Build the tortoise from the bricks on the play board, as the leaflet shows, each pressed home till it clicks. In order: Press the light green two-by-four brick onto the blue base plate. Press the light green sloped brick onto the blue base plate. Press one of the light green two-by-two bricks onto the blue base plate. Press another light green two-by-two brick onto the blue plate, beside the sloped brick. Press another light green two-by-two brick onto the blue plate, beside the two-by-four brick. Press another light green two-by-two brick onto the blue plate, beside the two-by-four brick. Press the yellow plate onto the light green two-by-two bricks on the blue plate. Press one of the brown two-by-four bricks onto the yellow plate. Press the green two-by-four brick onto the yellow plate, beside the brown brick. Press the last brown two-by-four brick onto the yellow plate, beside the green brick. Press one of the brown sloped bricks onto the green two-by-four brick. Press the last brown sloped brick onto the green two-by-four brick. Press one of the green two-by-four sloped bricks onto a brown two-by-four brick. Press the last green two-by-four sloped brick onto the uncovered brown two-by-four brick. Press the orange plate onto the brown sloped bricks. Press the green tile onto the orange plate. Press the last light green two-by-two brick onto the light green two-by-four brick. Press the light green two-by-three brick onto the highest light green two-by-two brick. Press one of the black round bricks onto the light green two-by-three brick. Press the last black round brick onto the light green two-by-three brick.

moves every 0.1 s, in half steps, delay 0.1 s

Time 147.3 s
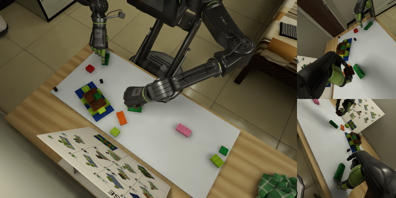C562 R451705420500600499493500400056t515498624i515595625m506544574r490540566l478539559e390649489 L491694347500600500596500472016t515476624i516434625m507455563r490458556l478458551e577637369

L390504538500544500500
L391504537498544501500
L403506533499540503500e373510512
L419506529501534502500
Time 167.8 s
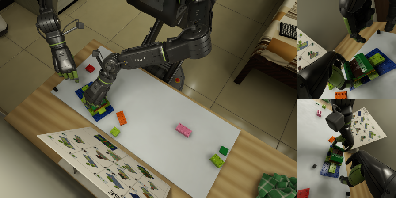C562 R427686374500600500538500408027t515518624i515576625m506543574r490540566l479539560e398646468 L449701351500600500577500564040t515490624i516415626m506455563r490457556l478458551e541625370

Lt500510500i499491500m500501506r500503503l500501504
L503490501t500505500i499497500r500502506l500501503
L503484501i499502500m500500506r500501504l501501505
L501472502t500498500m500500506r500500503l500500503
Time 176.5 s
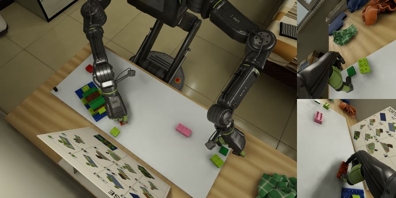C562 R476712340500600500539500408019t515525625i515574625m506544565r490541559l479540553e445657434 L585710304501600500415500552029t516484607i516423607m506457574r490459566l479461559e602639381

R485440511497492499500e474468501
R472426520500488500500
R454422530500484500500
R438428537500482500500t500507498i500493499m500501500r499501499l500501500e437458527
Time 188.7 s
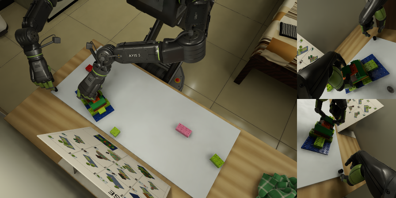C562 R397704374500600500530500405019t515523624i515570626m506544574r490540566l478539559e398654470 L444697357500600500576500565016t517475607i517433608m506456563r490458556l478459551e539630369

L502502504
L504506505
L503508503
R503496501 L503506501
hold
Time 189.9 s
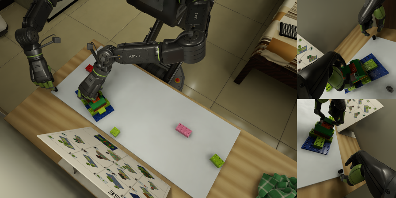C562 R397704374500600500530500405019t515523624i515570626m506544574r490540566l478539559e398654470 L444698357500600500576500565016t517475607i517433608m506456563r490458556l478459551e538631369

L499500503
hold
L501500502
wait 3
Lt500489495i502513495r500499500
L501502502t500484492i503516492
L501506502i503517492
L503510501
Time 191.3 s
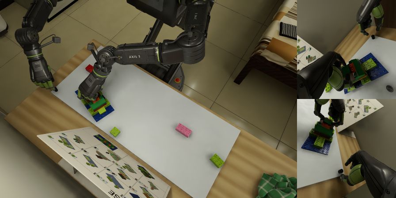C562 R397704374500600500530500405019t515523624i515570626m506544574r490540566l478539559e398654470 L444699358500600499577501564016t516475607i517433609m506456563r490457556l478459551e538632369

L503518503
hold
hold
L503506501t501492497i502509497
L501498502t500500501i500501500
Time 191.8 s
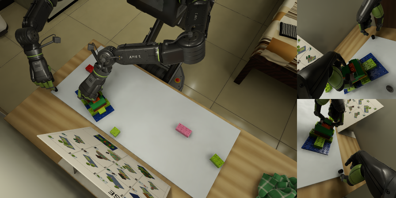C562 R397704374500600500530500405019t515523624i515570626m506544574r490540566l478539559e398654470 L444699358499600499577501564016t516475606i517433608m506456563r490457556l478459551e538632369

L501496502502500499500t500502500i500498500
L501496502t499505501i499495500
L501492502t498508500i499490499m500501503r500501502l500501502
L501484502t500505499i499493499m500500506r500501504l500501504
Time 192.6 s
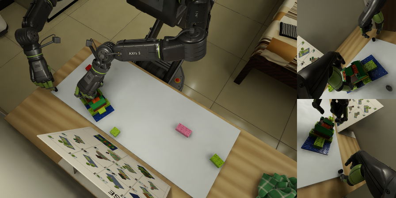C562 R397704374500600500530500405019t515523624i515570626m506544574r490540566l478539559e398653470 L444694358500600500577500564027t516482606i516424608m506456570r490459560l478460555e539628369

Lr500500502
Lr500500502l501500502
Lm500500501
Lt501502504i499497506l500500501
Lt502509513i498487514
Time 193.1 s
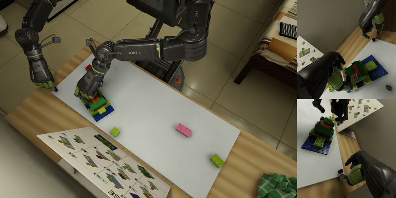C562 R397704374500600500530500405019t515523624i515570626m506544574r490540566l478539559e398653470 L444693358500600500577500564026t516481606i516425608m506456574r490460566l479461559e539628369

Lt501520517i499476516
Lt499527513i500474510
Lt500522505
Lt499512500i501493499
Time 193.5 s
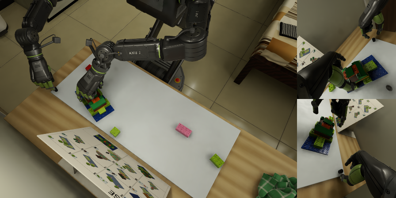C562 R397704374500600500530500405019t515523624i515570626m506544574r490540566l478539559e398653470 L444693358500600500577500564062t517504624i515398624m506456574r490460566l478461559e539628369

Lt498505499
Lt498502499i500499500
hold
hold
L502498499t500498501i500502501
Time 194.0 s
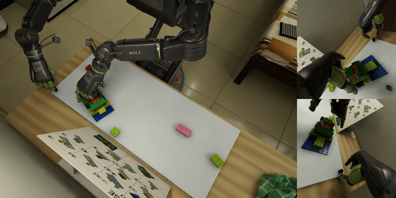C562 R397704374500600500530500405019t515523624i515570626m506544574r490540566l478539559e398653470 L444693358500600500577500564072t515512623i515394623m506456574r490460566l478461559e539628369

L510500489t500483502i500512502
L521506475500498500500
L536512455500494500500i500514501
L548516441500490500500t500492500i500511500
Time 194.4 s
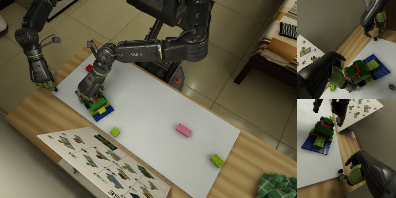C562 R396704374500600500530500405019t515523624i515570626m506544574r490540566l478539559e398653470 L446694355500600500577500564055t515500625i515404626m506456574r490460566l478461559e541629369

L550518435500488500500t500490500i500511500e532510494
L550518435500488500500t500496500i500510500
L550516435500486500500t500497500i500504500
L550518435498486501500t500498500i500504500
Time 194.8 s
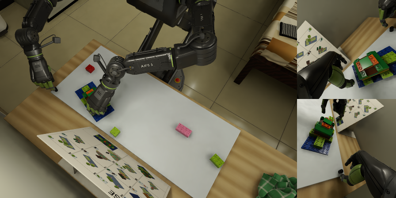C562 R397704374500600500530500405019t515523624i515570626m506544574r490540566l478539559e398653470 L456698341500600500571500570038t515489625i515417626m506456574r490460566l478461559e548631367

L549518438498488501500t500499500
L548518441500490500500t500498500e519512498
L536516455500492500500t500498500
R501498502 L522512472t500497499i500505499
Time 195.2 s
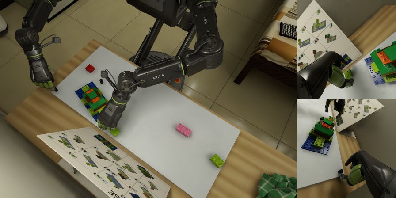C562 R397704374500600500530500405019t515523624i515570626m506544574r490540566l478539559e398653470 L466702327500600500564500576035t515488625i515421626m506456574r490460566l478461559e555634367

L511508486500498500500i500500499
L505502496t500499500i500499500
hold
L501498502
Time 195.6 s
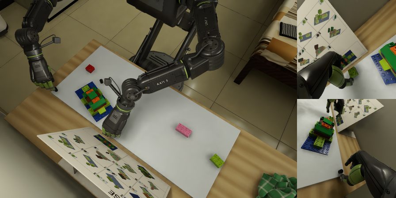C562 R397704374500600500530500405019t515523624i515570626m506544574r490540566l478539559e398653470 L470705322500600500563500578031t515485624i515423625m506456574r490460566l478461559e556636366

hold
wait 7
L499498503
hold
hold
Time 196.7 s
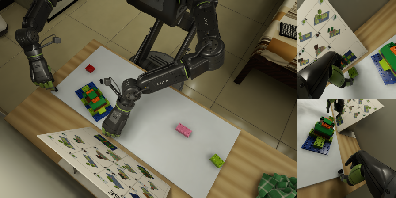C562 R397704374500600500530500405019t515523624i515570626m506544574r490540566l478539559e398653470 L469705322500600500563500578032t515486625i515421625m506456574r490460566l478461559e555636366

hold
L499518503t500495500i500505500
L499536503
L499536503i500505500
L500522500t500495500i500505500
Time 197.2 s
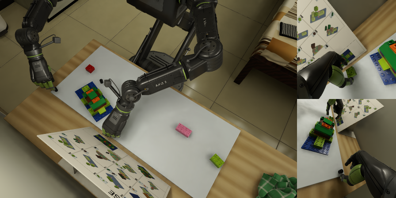C562 R397704374500600500530500405019t515523624i515570626m506544574r490540566l478539559e398653470 L469709323500600500563500578028t515483625i515424626m506456574r490460566l478461559e554638366

L501510502t500495500i500505500
Lt500495500i500505500
Lt500495500i500505500
Lt500494500i500505500
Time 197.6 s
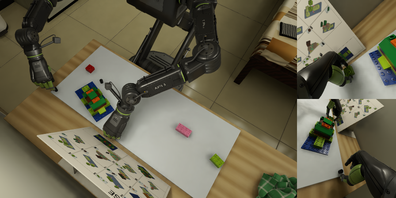C562 R397704374500600500530500405019t515523624i515570626m506544574r490540566l478539559e398653470 L469713322500600500563500578020t515477625i515429626m506456574r490460566l478461559e554640366

Lt500494500i500506500
Lt500496499i500504499
Lt500490497i501509497m500500497r500500498l501499498
Lt501485495i502514495r500500497
L499496503i502514496m500500497l501499497
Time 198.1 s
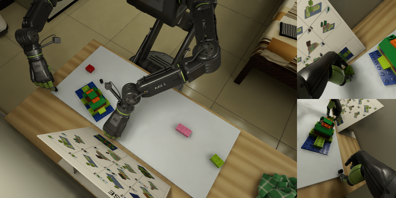C562 R397704374500600500530500405019t515523624i515570626m506544574r490540566l478539559e398653470 L469712322500600500563500578016t515474625i515432625m506456573r490459565l479461558e554640366

L499482507t501485496i502515496m500500497r500500497
L494464511m500500497r500500497l500500498
L485446525498504501500m500500497l500500498e494470501
L473436541500506500500m500500497r500500497l500500498
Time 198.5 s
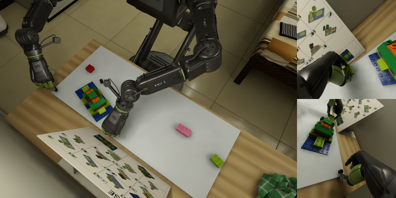C562 R397704374500600500530500405019t515523624i515570626m506544574r490540566l478539559e398653470 L468708324500600500563500578015t515474624i516433625m506456569r490459561l479460555e554638366

L462432557500508500500
L452434568500508500500m500500497r500499497l500499498
L447440573500508500500
L445448576499510498500m500500497r500499498l500499498e458466510
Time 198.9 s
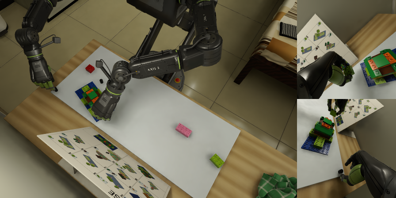C562 R397704374500600500530500405019t515523624i515570626m506544574r490540566l478539559e398653470 L459694337500600500567500574015t515474624i515433625m506456566r490459559l478460553e552631367

L444456579500510500500e450468512
L441464582500508500500m500499498r500499498l500499499e449478513
L440478585500508500500e445486514
L440494585502508499500e439492517
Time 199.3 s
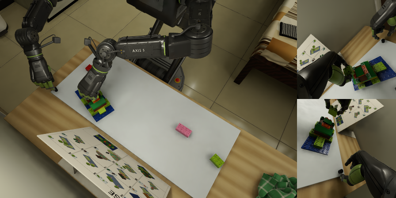C562 R397704374500600500530500405019t515523624i515570626m506544574r490540566l478539559e398654470 L446685354500600499572500569015t515474624i515433625m506455563r490458557l478459551e542624370

L444518579500508500500e437508516
L449542572500508500500e439522515
L464562552500508500500e454532510
L479568532501508502500e471538504
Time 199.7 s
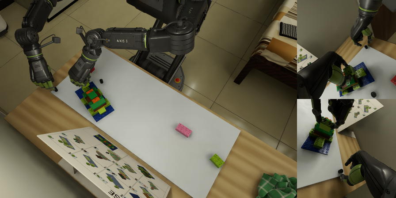C562 R396704374500600500530500405019t515523624i515570626m506544574r490540566l478539559e398653470 L434691371501600500577500564015t515474624i515433625m506455563r490458556l478458551e529625373

L491558515
L500538504500502500500
L501518502498502501500
L503508501
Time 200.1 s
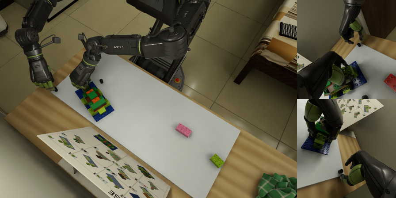C562 R397704374500600500530500405019t515523624i515570626m506544574r490540566l478539559e398654470 L432703373500600500579500562015t515474624i515433625m506455563r490458556l478458551e524632374

hold
hold
L503498501
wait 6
L504498500
hold
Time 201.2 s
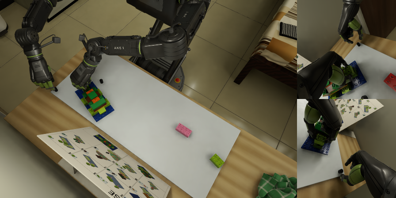C562 R396704374500600500530500405019t515523624i515570626m506544574r490540566l478539559e398654470 L432704373500600500579500562015t515474624i515433625m506455563r490458556l478458551e524633374

hold
hold
L503502501500498500500
L503506501500496500500t502485496r499499500
L503508501
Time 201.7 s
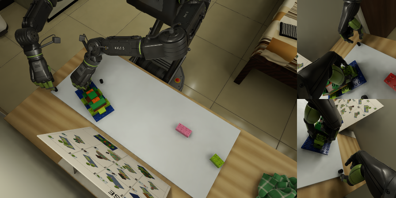C562 R396704374500600500530500405019t515523624i515570626m506544574r490540566l478539559e398654470 L432704373500600500578500563015t515474624i515433625m506455563r490458556l478458551e525633374

L503508501
hold
hold
hold
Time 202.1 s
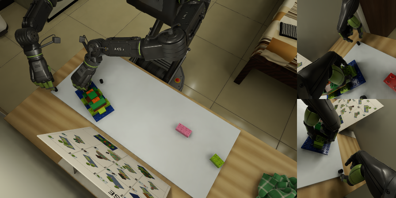C562 R396704374500600500530500405019t515523624i515570626m506544574r490540566l478539559e398654470 L432706373500600500578500563015t515474624i515433625m506455563r489457556l478458551e524634374

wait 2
Lt503476493i503523493m500500501
L503500501t504465486i505534485
L503504501i506535485
L503508503t505464485m500500499
L503510503i505535484
L505514502
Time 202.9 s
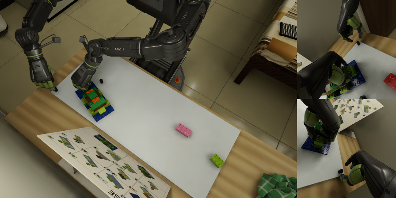C562 R397704374500600500530500405019t515523624i515570626m506544574r490540566l478539559e398654470 L432706373500600499578501563014t515473624i515433625m506455563r489457556l478458551e524634374

L505516502
L505518502
L505518502
L505520502
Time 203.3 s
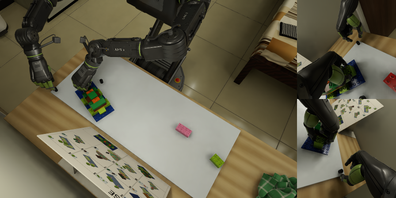C562 R397704374500600500530500405019t515523624i515570626m506544574r490540566l478539559e398654470 L432707373499600499578501563014t515473624i515433625m506455563r489457556l478458551e524635373

L505522502
Lt504465485
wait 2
L503508503t502481494i503519494
L503496501t501500500i500500501
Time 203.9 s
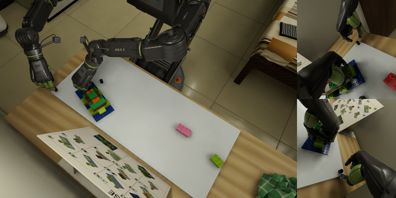C562 R397704374500600500530500405019t515523624i515570626m506544574r490540566l478539559e398654470 L432707373499600499578501563014t515473624i515433625m506455563r489457556l478458551e524635373

L501496502t500502500i500498500e495494503
Lt500504500i500496500e495494503
L503490503t500510500i500490500m500501503r500501502l500501501
L503482501t500514500i500486500m500501507r500500504l501502505
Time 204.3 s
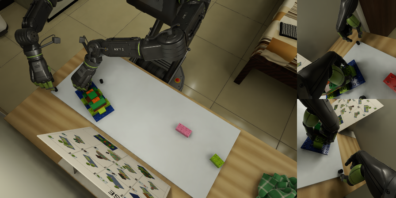C562 R396704374501600500530500405019t515523624i515570626m506544574r490540566l478539559e398653470 L432707373500600500578500563018t515475624i515431626m506455563r489457556l478458551e524634374

L504472498t500509500i500492500m500502507r500501504l500501503
L509462496t500503500i500498500m500501507r501503504l501501505
L525448488m500500505r501502504l501501504
L545438477r500501505
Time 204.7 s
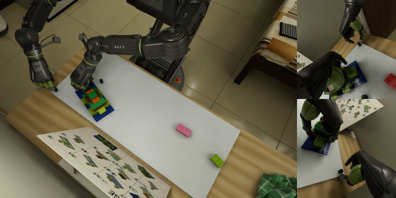C562 R396704374500600500530500405019t515523624i515570626m506544574r490540566l478539559e398653470 L433701373500600500578500563034t515487624i515419626m506457570r490459561l478460555e525631373

L569444464m500499502e569466484
L587454455502498499500l500500501e589470483
L597466449r500500501l500500501e596484484
L598478446e601492489
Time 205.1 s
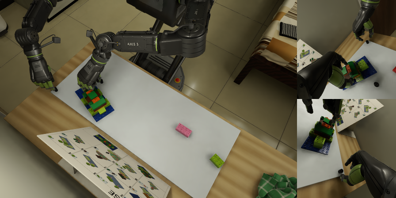C562 R396704374500600500530500405019t515523624i515570626m506544574r490540566l478539559e398654470 L446690366500600500577500564033t515486624i515421626m506456574r490460565l479461559e540624370

L598486446500500500500
L599492448
L601496447
L599500448500498500500e592510513
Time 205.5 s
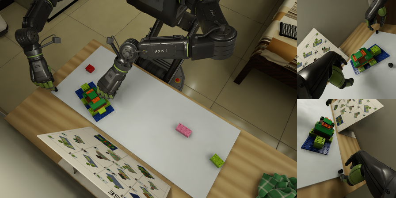C562 R397704374500600500530500405019t515523624i515570626m506544574r490540566l478539559e398654470 L468686353500600500577500564033t515486624i515421626m506456574r490460566l479461560e563624369

L598502446
L598504446
L597508449
L597508449
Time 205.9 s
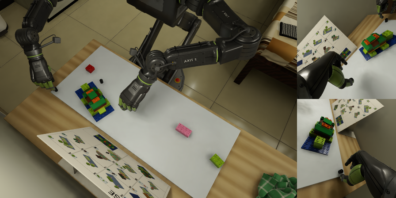C562 R397704374500600500530500405019t515523624i515570626m506544574r490540566l478539559e398654470 L489687341499600500576501565033t515486624i515421626m506456574r490460566l479461560e583628372

L597508447e561520527
L597510449502498499500e552516527
L597512449e545516526
L597514449e540516525
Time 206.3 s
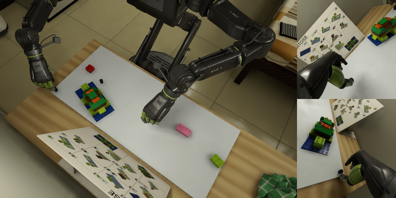C562 R397704374500600500530500405019t515523624i515570626m506544574r490540566l478539559e398653470 L511690329500600500576500565033t515486624i515421626m506456574r490460566l479461560e598633379

L596514449
L596514449
L595516448
L595518448
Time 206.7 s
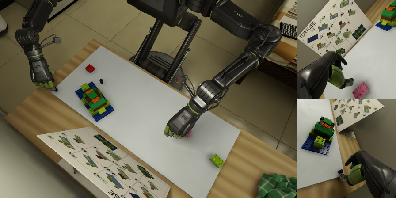C562 R397704374500600500530500405019t515523624i515570626m506544574r490540566l478539559e398654470 L532693317500600500575500566033t515486624i515421626m506456574r490460566l479461560e606637384

L594518450
L596518449
L596520449
L591520449498498501500
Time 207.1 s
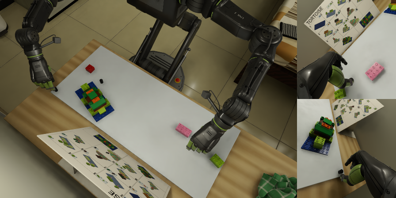C562 R397704374500600500530500405019t515523624i515570626m506544574r490540566l478539559e398654470 L553698305500600501575500566033t515486624i515421626m506456574r490460566l479461560e608639385

L585518454
L573518462e469508475
L553514471e469506477
L532508483e476506482
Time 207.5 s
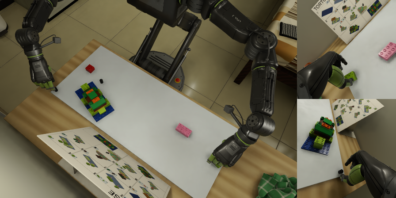C562 R397704374500600500530500405019t515523624i515570626m506544574r490540566l478539559e398653470 L572703295499600501574500567033t515486624i515421626m506456574r490460566l479461560e604642382

L517504494
L508498498
L503498501
hold
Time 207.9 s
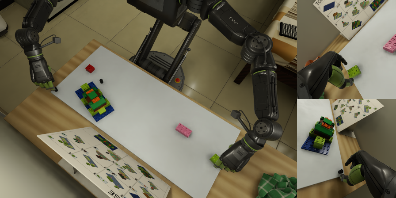C562 R397704374500600500530500405019t515523624i515570626m506544574r490540566l478539559e398654470 L577705292500600500574500567033t515486624i515421626m506456574r490460566l479461560e600643380

hold
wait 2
L499496503
L499500503t500495500i500505500
L499516503
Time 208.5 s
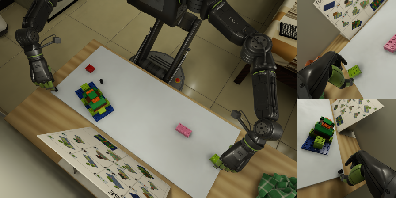C562 R397704374500600500530500405019t515523624i515570626m506544574r490540566l478539559e398654470 L577705292500600500574500567033t515486624i515421626m506456574r490460566l479461560e600643379

L499534503i500506500
L499532503t500496500i500506500
L499522503t500496500i500506500
L499508503i500507500
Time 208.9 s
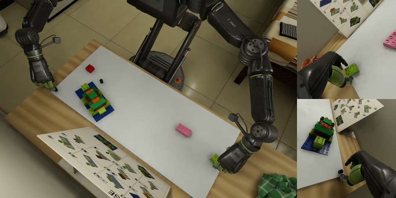C562 R397704374500600500530500405019t515523624i515570626m506544574r490540566l478539559e398654470 L577712292500600500574500567024t515480624i515428626m506456574r490460566l479461560e599645379

Lt500496500i500507500
Lt500496500i500507500
Lt500499500i500502499
Lt500495499i501507498
